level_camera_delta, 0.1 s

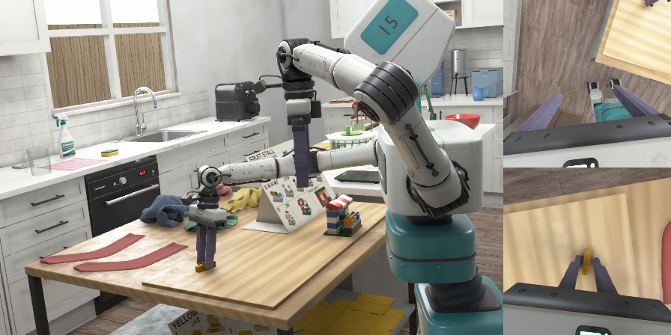R -188 625 1681, -13 98 -11, -64 0 77, 32. L 91 286 1268, 0 100 0, 12 0 99, 128. Base. Camera 657, -2 20 98, 100 8 0

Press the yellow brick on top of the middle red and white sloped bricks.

R500500500500499500474 B500500500
